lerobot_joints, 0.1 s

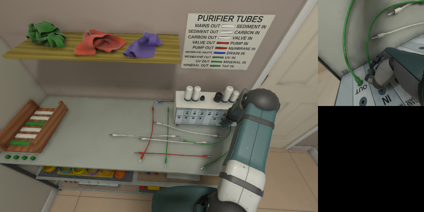R joints 26 61 87 7 -134, 621 -309 881, 45 -70 -56, 1 63 -78, 0, tips 18 37 105, 19 57 107, 6 43 68. Torso joints 759. Base. Head 2 48. Camera 19 176 1710, 67 2 -74, 4 -100 0
{"j1.pos": 25.8, "j2.pos": 61.3, "j3.pos": 87.3, "j4.pos": 7.3, "j5.pos": -134.1, "grip.pos": 0, "thumb_x.pos": 17.8, "thumb_y.pos": 36.6, "thumb_z.pos": 104.9, "index_x.pos": 18.5, "index_y.pos": 57.1, "index_z.pos": 107.2, "middle_x.pos": 6.2, "middle_y.pos": 43.4, "middle_z.pos": 68.2, "t1.pos": 759.4, "forward.pos": 0.0, "left.pos": 0.0, "turn_left.pos": 0.0, "pan.pos": 2.0, "tilt.pos": 48.0}

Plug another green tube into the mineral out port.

{"j1.pos": 24.9, "j2.pos": 57.9, "j3.pos": 91.8, "j4.pos": 5.9, "j5.pos": -132.6, "grip.pos": 13, "thumb_x.pos": 17.8, "thumb_y.pos": 26.6, "thumb_z.pos": 106.9, "index_x.pos": 17.5, "index_y.pos": 68.1, "index_z.pos": 107.2, "middle_x.pos": 6.2, "middle_y.pos": 43.5, "middle_z.pos": 72.7, "t1.pos": 759.5, "forward.pos": -0.1, "left.pos": 0.0, "turn_left.pos": 0.0, "pan.pos": 2.0, "tilt.pos": 48.0}
